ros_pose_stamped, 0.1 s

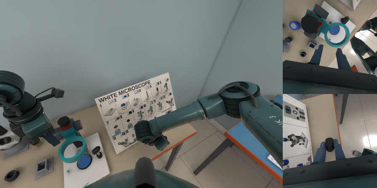R 395 -99 70, 31 -47 -83, -83 -55 0, 23. L 298 301 249, 0 1 -100, -65 -76 0, 38. Base. Camera 113 2 611, 75 2 -66, 2 -100 0
right_pose: {position: {x: 0.3954, y: -0.0990, z: 0.0698}, orientation: {x: 0.842, y: -0.454, z: 0.258, w: 0.138}}
right_gripper: {position: 0.0226}
left_pose: {position: {x: 0.2978, y: 0.3007, z: 0.2486}, orientation: {x: -0.938, y: 0.347, z: 0.002, w: 0.003}}
left_gripper: {position: 0.0376}
base: {forward: 0.0000, left: 0.0000, turn_left: 0.000}

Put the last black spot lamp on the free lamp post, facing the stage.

right_pose: {position: {x: 0.3944, y: -0.0990, z: 0.0838}, orientation: {x: 0.842, y: -0.453, z: 0.258, w: 0.138}}
right_gripper: {position: 0.0000}
left_pose: {position: {x: 0.2978, y: 0.3005, z: 0.2486}, orientation: {x: -0.938, y: 0.347, z: 0.002, w: 0.003}}
